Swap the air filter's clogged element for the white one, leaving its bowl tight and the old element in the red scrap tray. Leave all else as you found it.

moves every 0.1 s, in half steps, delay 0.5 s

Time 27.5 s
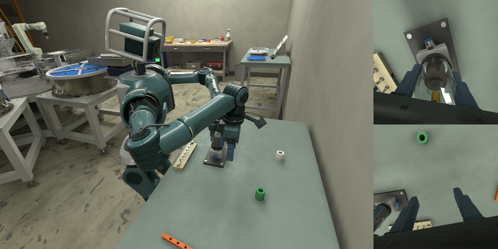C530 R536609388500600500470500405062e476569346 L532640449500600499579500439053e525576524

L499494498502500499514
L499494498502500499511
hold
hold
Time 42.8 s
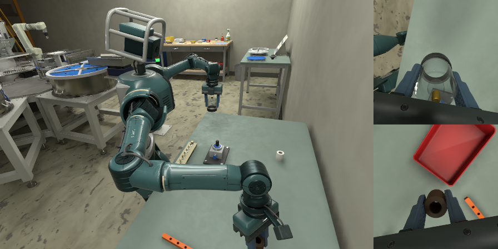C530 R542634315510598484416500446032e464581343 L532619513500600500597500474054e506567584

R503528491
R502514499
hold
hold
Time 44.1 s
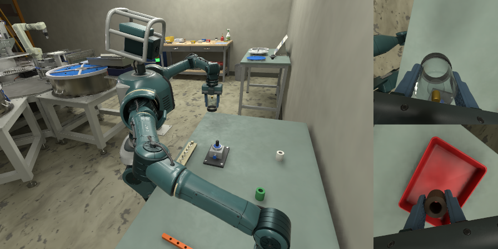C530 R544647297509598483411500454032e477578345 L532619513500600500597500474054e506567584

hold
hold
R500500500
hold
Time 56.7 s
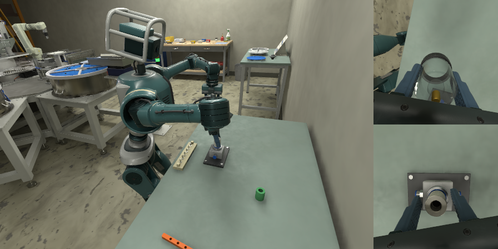C530 R534636449525597497487500401057e519561379 L532619513500600500597500474054e506568584

R562492440502534508500e483504480 L501500437500508500500e536488448
R562492440502534508500 L500500416500510500500
R562490440504534507500 L500500403500510500500
R561492440504534507500 L500502397499512498500
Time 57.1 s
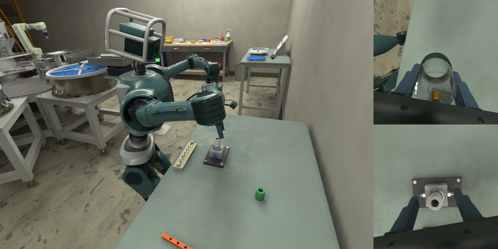C530 R540623444522598495476500403062e513558373 L532619512500600500597500474054e507567583

R561492442504534507500 L500502395499512498500
R562490444504534507500 L500502395500512500500
R563490442506534506500 L500500395498512501500
R563490442506534504500 L500500395498512501500e514494401
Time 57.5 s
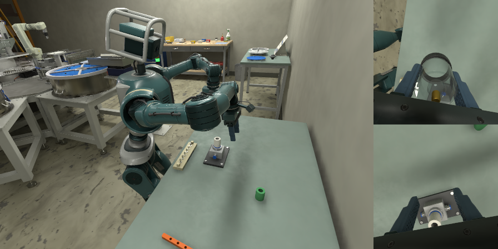C530 R553620431514599492452500412062e511559369 L532619498499600500595501469054e516566569

R561490442506534504500 L500500395499510498500
R559492447506534504500 L500506403499510498500
R556492452505530503500 L501514418497510499500
R544494461505524503500 L501518445498506501500
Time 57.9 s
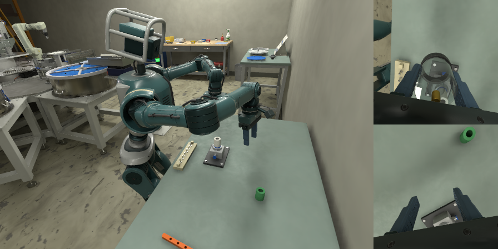C530 R566619419506600494432500427062e511561369 L532620475500600501592501460054e523566547

R529496474504516501500 L500518475
R517496486502510499500 L501514496
R507498496
R502500499
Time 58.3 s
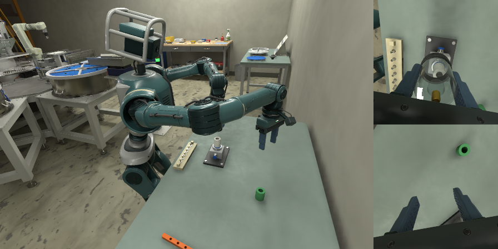C530 R579617407501600498415500447062e514562372 L532621454500600501588500453054e524566527

L500500500
hold
L500504500
L500510500
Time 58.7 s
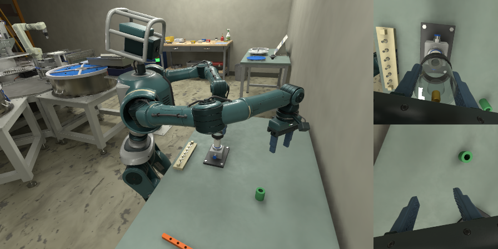C530 R585616402500600500410500456062e516563374 L532624449500600500588500452054e524568524

L500524500
L500540500
L500550500
L500552500
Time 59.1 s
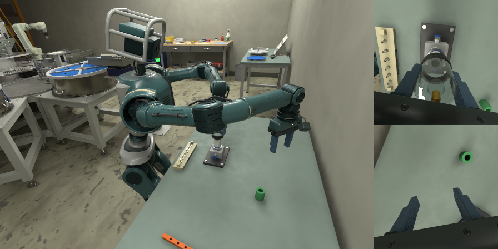C530 R585616402500600500410500456062e516563374 L532624449500600500588500452054e524568524

L500544500e501516497
L500532500
L500518500
L500510500
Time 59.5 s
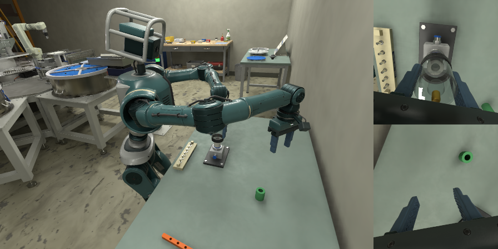C530 R585616402500600500410500456062e516563374 L532632449500600500588500452054e524572524

L500506500500512500500
L502502499500534500500
L502502499500560500500
L502502499500586500500
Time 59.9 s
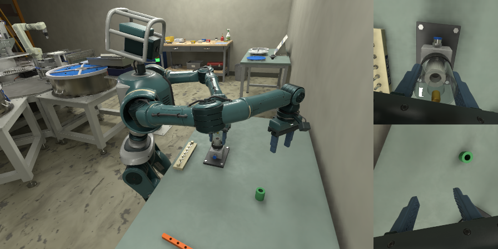C530 R585616402500600500410500456062e516563373 L532640449500600500588500452054e524575524

L502502499500604500500e500502500
L502502499500610500500
L502502499500610500500
L503502497501610502500
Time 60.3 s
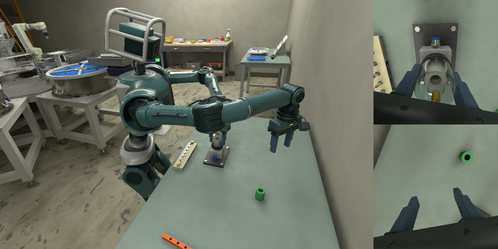C530 R585616402500600500410500456062e516563374 L532640449500600500569500427054e524576524

L503502497501610502500e499502498
L503502497501610502500
L503502497501612502500
L503502497501610502500e499500498
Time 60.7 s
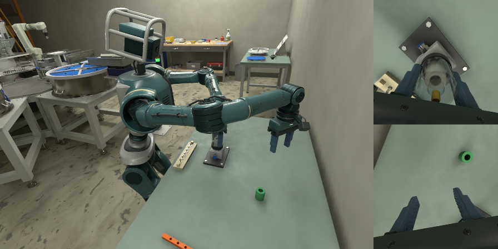C530 R585616402500600500410500456062e516563374 L532640449500600500496500400054e525577524

L503502497501610502500
L503502495503610501500
L501502496503610501500
L501502496500612500500
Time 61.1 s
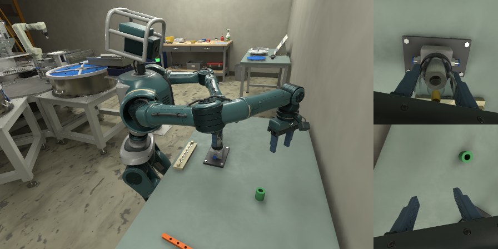C530 R585616402500600500410500456062e516563374 L532640449500600499432500426054e525578524

L501502496500610500500e499498498
Re501496502 L501502496500612500500
L501502496501612502500
L501502496503610501500
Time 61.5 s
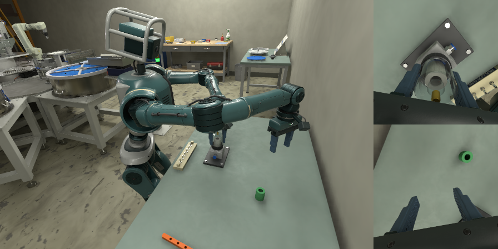C530 R585616402500600500410500456062e516563374 L532640449500600500400500497054e525579524

L499502496502610499500
L499502496502610499500e499502498
L499502496502610499500
L499502496502612499500
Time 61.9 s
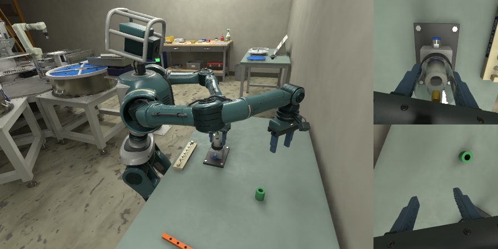C530 R585616402500600500410500456062e516562374 L532640449500600499436501577054e525579524

L499502498502598499500e501498496
L499502498502576499500
L499502498502548499500
L499500498502522499500
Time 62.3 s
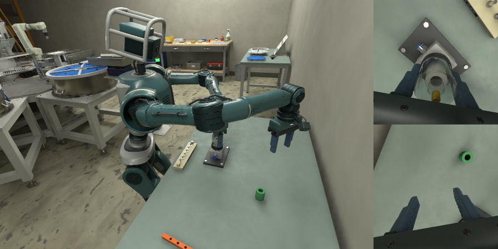C530 R585616402500600500410500456062e516562374 L532640449500600499500501600054e525580524

hold
L499500498502502499500
hold
hold
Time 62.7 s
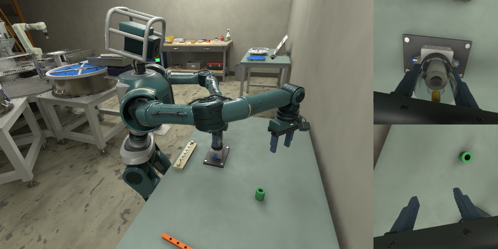C530 R585616402500600500410500456062e516562374 L532640449500600499553501585054e525580524

L499502498502500499515
L499502498502500499510
hold
hold
L501498502500488500500
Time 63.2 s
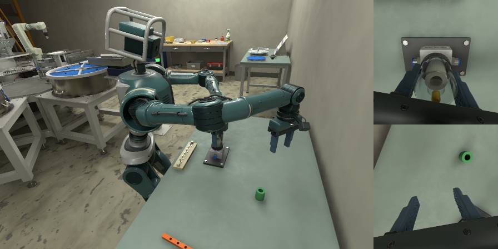C530 R585616402500600500410500456062e516562374 L532640449500600499556501583054e525580524

L501498502500468500500
L500500500500440500500
L500500500500414500500e502496499
L500500500500398500500
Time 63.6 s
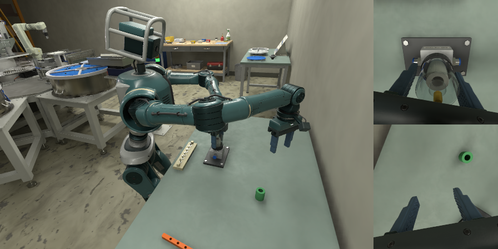C530 R585616402500600500410500456062e516562374 L532641449500600500556500583064e525580524

L500500500500392500500
Re498500501 L500500500500390500500e500496500
L500500500500390500500
L500500500499390498500
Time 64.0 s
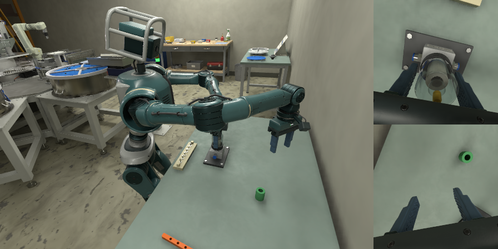C530 R585616402500600500410500456062e516562374 L532640449500600500518500598064e525580524

L500500500500392500500e500498500
L500500500500392500500
L500500500502392499500
L500500500500390500500e499494498
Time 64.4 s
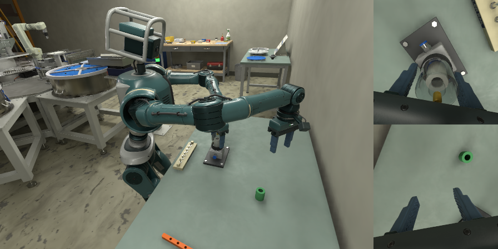C530 R585616402500600500410500456062e516562374 L532640449500600500442500582064e525579524

L500500500500390500500
L500498500500392500500
L500498500500392500500
L500500500500392500500e500494500
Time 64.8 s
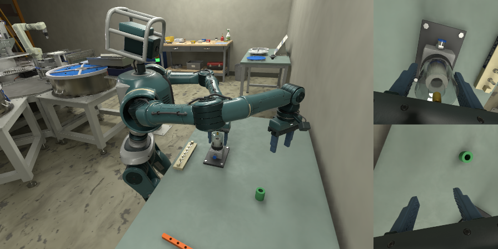C530 R585616402500600500410500456062e516561374 L532640449500600500401500516064e525579524

L500500500500390500500
L500500500499390498500
L500502500499392498500
L500500500500392500500e499490498
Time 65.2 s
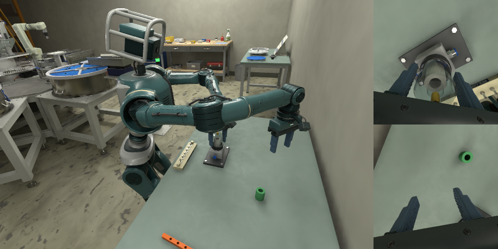C530 R585616402500600500410500456062e516562374 L532640449500600500420500440064e525578524

L500500500500392500500
L500500500500390500500
L500500500500390500500
L500500500500404500500
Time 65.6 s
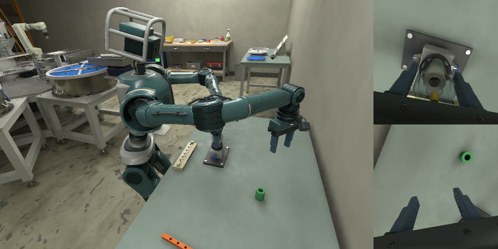C530 R585616402500600500410500456062e516562374 L532640449500600500498500400064e525578524

L500500500500426500500e499490498
L500500500500452500500
hold
hold
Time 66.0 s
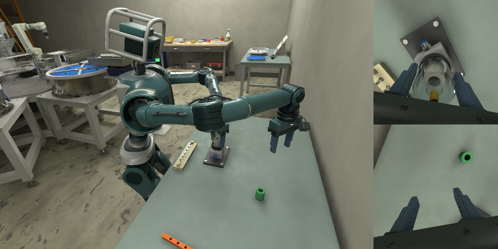C530 R585616402500600500410500456062e516562374 L532640449500600500563500422064e525577524

hold
L500500500500500500460
L500500500500500500460
L500500500500500500460
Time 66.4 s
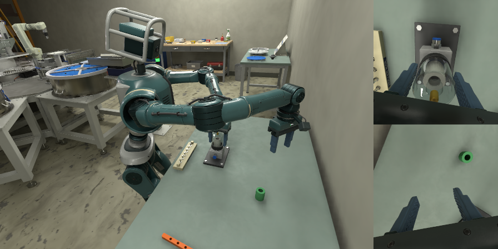C530 R585616402500600500410500456062e516562374 L532640449500600500588500452064e524575523

L502500499499500498460
L502500499500500500490
L502500499500500500490
L502500499500512500490
L502500499500532500500
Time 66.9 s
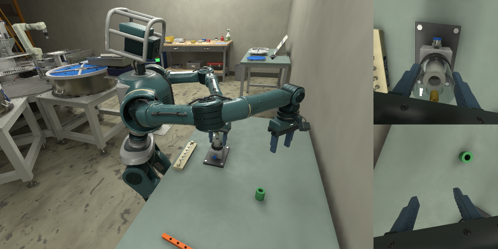C530 R585616402500600500410500456062e516562374 L532640449500600500587500451054e524575524

L504500499500560500500
L504500499500586500500
L504500499500602500500
L504500499500610500500e500502500
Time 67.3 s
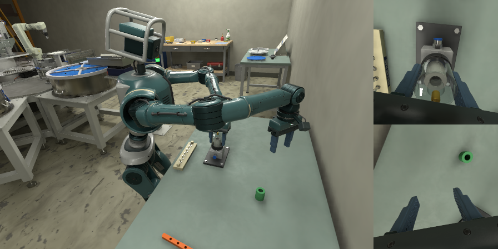C530 R585616402500600500410500456062e516562374 L532640449500600500587500451053e524575524

L503500497500610500500
L503500497501610502500
L503500497501610502500
L503500497501612502500e499500498
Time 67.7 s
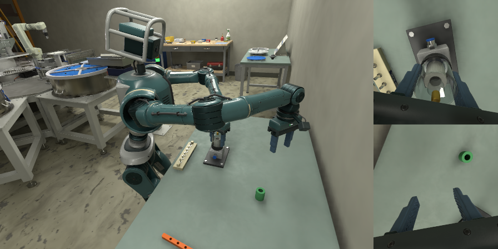C530 R585616402500600500410500456062e516562374 L532640449500600500553500415053e525577524

L503500497501610502500
L503500497501610502500
L503500497501610502500
L503500497501612502500e499500498
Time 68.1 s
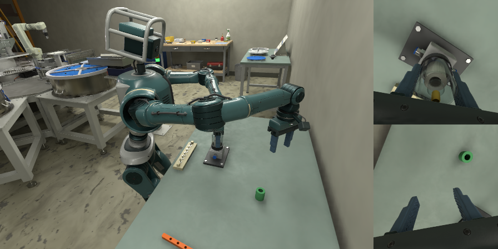C530 R585616402500600500410500456062e516562374 L532640449500600500477500403053e525578524

L503500497503612501500
L503500497503610501500
L503500495501608502500
Re501500502 L501500496501610502500e499498496
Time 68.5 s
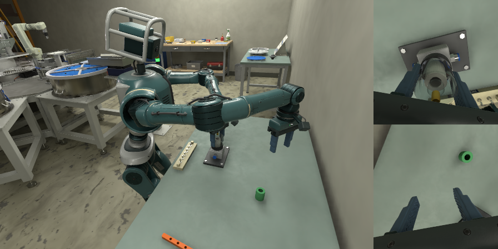C530 R585616402500600500410500456062e516562374 L532640449500600499414500449053e525579524

L501500496502610499500
L501500496503610501500
L501500497503612501500
L501500497502612499500e499500498
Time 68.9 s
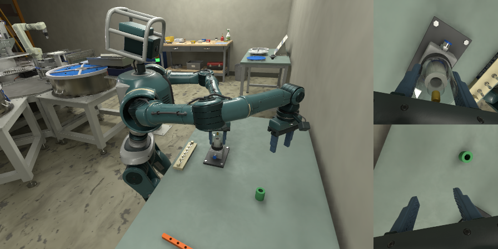C530 R585616402500600500410500456062e516561374 L532641449500600499404500527053e525580524

L501500497502610499500
L501500497503610501500
L501500497502598499500e500498494
L501500497502576499500
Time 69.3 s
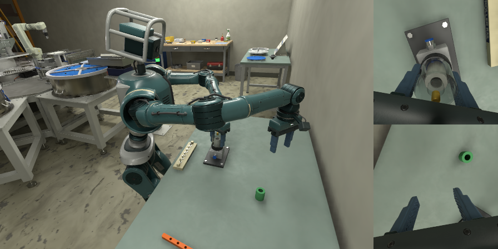C530 R585616402500600500410500456062e515561374 L532641449500600499452501588053e525580524

L501500497502548499500
L501500497502522499500
hold
hold
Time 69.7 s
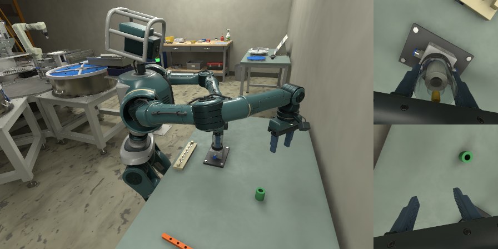C530 R585616402500600500410500456062e515561374 L532641449500600499529501596053e525580524

L501500497502500499514
L501500497502500499511
hold
hold
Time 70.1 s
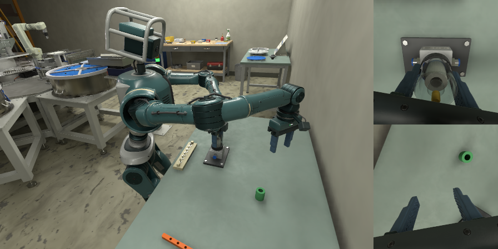C530 R585616402500600500410500456062e516561374 L532641449500600499556501583053e525580524

L499500503500498500500
L499500503500480500500
L500500500500454500500
L500500500500426500500e502496499
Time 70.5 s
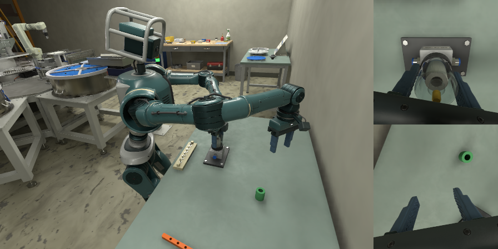C530 R585616402500600500410500456062e515561374 L532641449500600500556500583064e525580524

L500500500500404500500
L500500500500394500500
Re501500502 L500500500500390500500e500496500
L500500500499390498500
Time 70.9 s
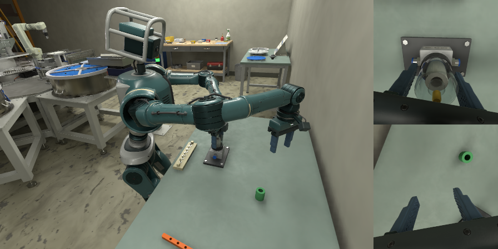C530 R585616402500600500410500456062e516561374 L532641449500600500547500588064e525580524

L500500500501392497500
L500500500500392500500e500498500
Re501508497 L500500500500392500500
L500500500500390500500
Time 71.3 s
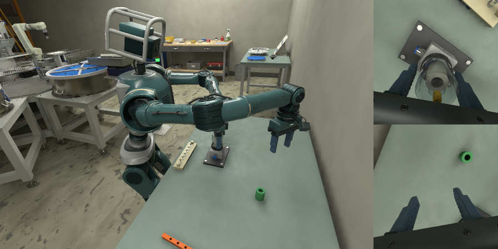C530 R585616402500600500410500456062e515561374 L532641449500600500479500598064e525580524

L500500500500390500500e500498500
L500500500500392500500
L500500500500392500500
L500500500500390500500e499494498
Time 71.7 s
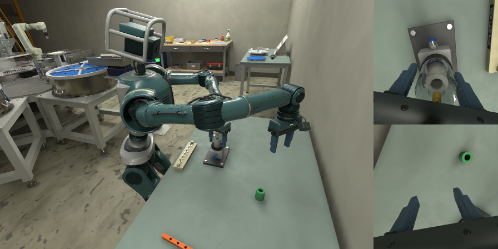C530 R585616402500600500410500456062e516561374 L532641449500600500410500544064e525579524

L500500500500390500500
L500500500499392498500
L500498500499392498500
L500500500500390500500e499492498
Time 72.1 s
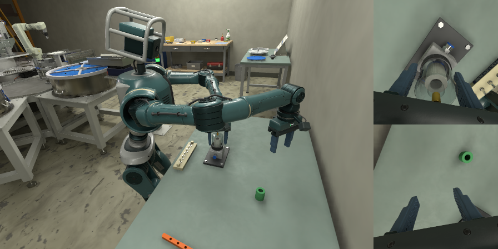C530 R585616402500600500410500456062e516562374 L532641449500600500403500476064e525579524

L500500500500390500500
L500500500500392500500
L500498500500392500500
L500500500500390500500
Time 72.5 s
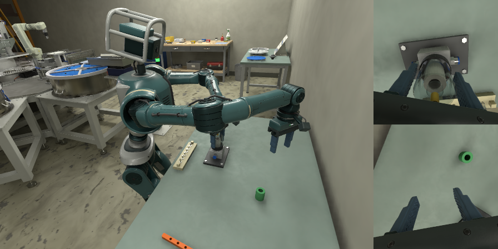C530 R585616402500600500410500456062e516562374 L532641449500600500450500414064e525578524

L500500500500394500500e500494500
L500500500499414498500
L500500500499438498500
L500502500500468500500
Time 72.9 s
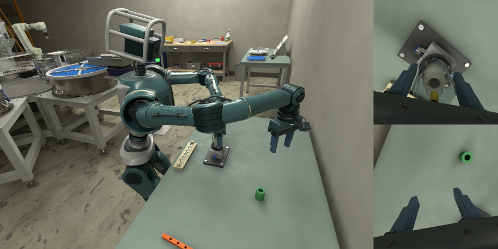C530 R585616402500600500410500456062e516563374 L532641449500600500528500404064e525578524

L500500500
hold
L500500500500500500460
L500500500500500500460
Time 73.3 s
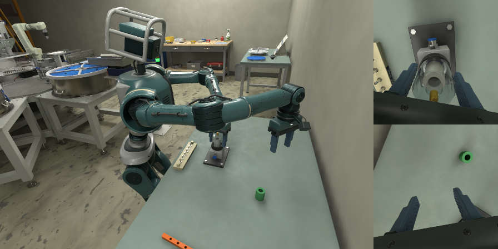C530 R585616402500600500410500456062e516562374 L532641449500600500583500444064e525577524

L500500500500500500460
L504500499500500500460
L504500499500504500490
L502500499500522500490
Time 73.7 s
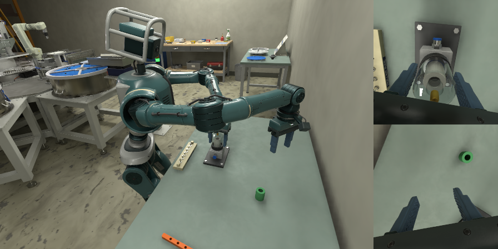C530 R585616402500600500410500456062e516562374 L532641449500600500587500452061e525577524

L502500499500544500490
L504500499500574500500e499496498
L504500499500598500500
L504500499500608500500
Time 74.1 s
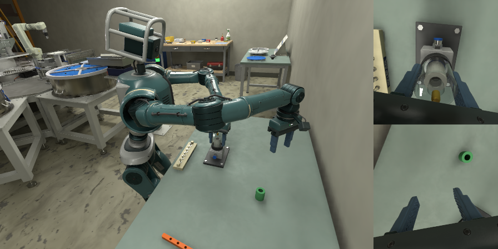C530 R585616402500600500410500456062e516562374 L532641449500600500587500451054e525577524

L504500499500610500500
L504500499501610502500e500504500
L503500497501610502500
L503500497501610502500
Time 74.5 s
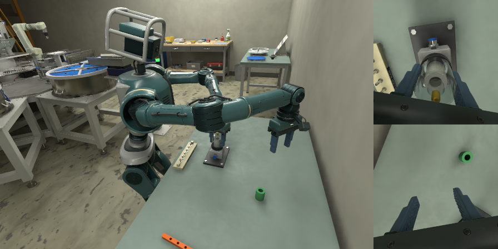C530 R585616402500600500410500456062e516562374 L532641449500600500561500421054e525577524

L503500497501610502500e499502498
L503500497501612502500
L503500497501612502500
L503500497501610502500e499498492
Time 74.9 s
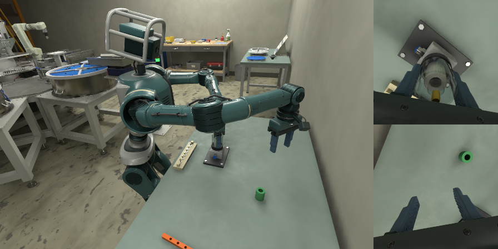C530 R585616402500600500410500456062e516562374 L532641449500600500486500401054e525578524

L503500495503610501500
L503500495501610502500
L503500495500610500500
L503500495500612500500e499498498
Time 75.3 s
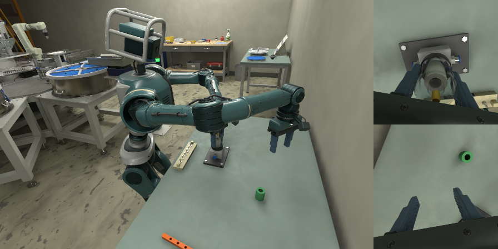C530 R585616402500600500410500456062e516562374 L532641449500600499419500441054e525579524

L501502496501612502500
L501502496501612502500
L501502496501610502500
L501502496501610502500e501500496
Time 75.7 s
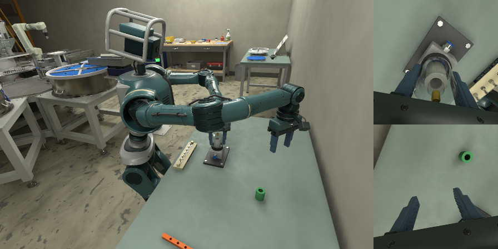C530 R585616402500600500410500456062e516562374 L532641449500600500404500526054e525580524

L501502496501610502500
L501502497503612501500
L499502498503608501500
L499502498503588501500e501498497
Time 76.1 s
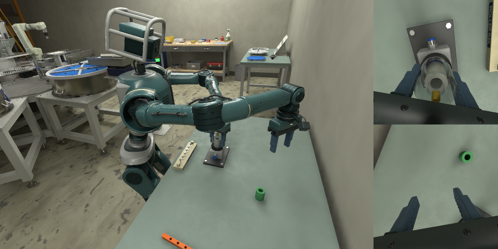C530 R585616402500600500410500456062e516562374 L532641449500600500444501583054e525580524

L499502498503562501500
L499500498502534499500
L499500498502514499500
hold
